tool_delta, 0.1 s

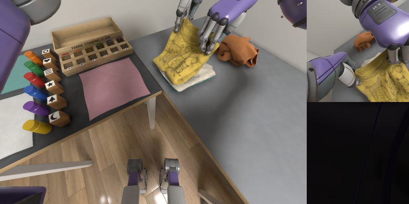R 169 200 289, -14 99 -9, -85 -16 -50, 3, tips 16 33 125, 22 50 126, 4 52 126, -13 47 121. L 101 201 406, -14 99 -10, -81 -17 -56, 4, tips 8 -33 125, 22 -51 126, 10 -53 127, -12 -48 122. Base. Head 0 62. Camera 362, 0 88 47, 100 0 0

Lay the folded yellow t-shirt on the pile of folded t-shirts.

R500489508499500500497t504537483i496479490m501490495r501497499 L500489507499500500496t511463484i498519491m496514492r499501499 B500500500
